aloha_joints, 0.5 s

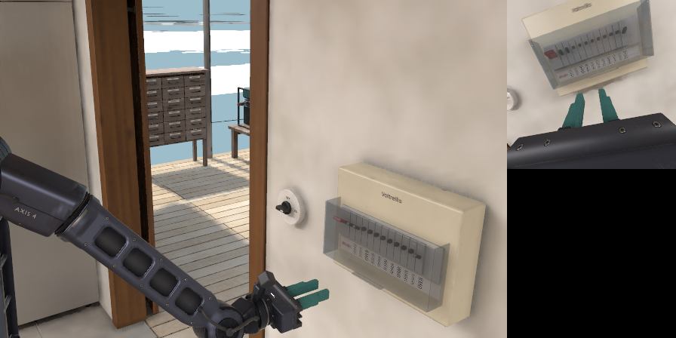R joints 23 -4 0 139 -22 -50 21, 721 -253 1279, 99 -10 5, -10 -99 -9, 27. Camera 71 -970 1841, 54 79 -30, 83 -56 1
[0.399, -0.069, 0.001, 2.430, -0.391, -0.879, 0.360, 0.25]

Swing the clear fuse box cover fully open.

[0.417, 0.264, -0.026, 2.263, -0.418, -1.352, 0.262, 0.25]
